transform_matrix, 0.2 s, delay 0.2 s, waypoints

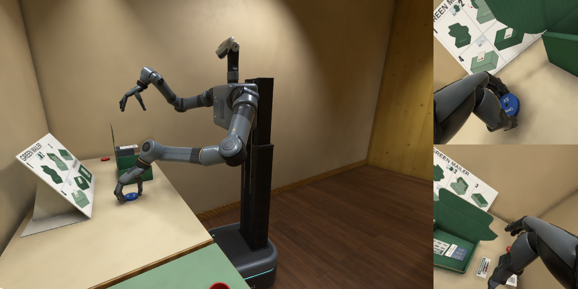R 590 -203 354, 0 0 -100, 100 -1 0, 96, tips 17 -13 122, 29 106 123, 6 107 125, -18 107 121. L 610 207 16, 0 0 -100, -98 -18 0, 50, tips 17 -13 124, 26 -79 125, 6 -79 124, -15 -73 121. Base. Camera 493 1060 440, -30 -92 -25, -95 31 -1
right matrix: 0.008 1.000 -0.002 0.590 1.000 -0.008 0.000 -0.203 0.000 -0.002 -1.000 0.354; gripper: 0.096; thumb: 0.017 -0.013 0.122; index: 0.029 0.106 0.123; middle: 0.006 0.107 0.125; ring: -0.018 0.107 0.121
left matrix: 0.177 -0.984 0.001 0.610 -0.984 -0.177 -0.004 0.207 0.004 0.000 -1.000 0.016; gripper: 0.050; thumb: 0.017 -0.013 0.124; index: 0.026 -0.079 0.125; middle: 0.006 -0.079 0.124; ring: -0.015 -0.073 0.121
base: 0.000 0.000 0.000

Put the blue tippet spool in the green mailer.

right matrix: 0.001 1.000 -0.001 0.591 1.000 -0.001 0.001 -0.203 0.001 -0.001 -1.000 0.353
left matrix: 0.176 -0.984 0.002 0.609 -0.984 -0.176 -0.003 0.207 0.003 -0.002 -1.000 0.035; gripper: 0.035; thumb: 0.018 -0.022 0.123; index: 0.026 -0.073 0.124; middle: 0.006 -0.074 0.124; ring: -0.015 -0.072 0.121
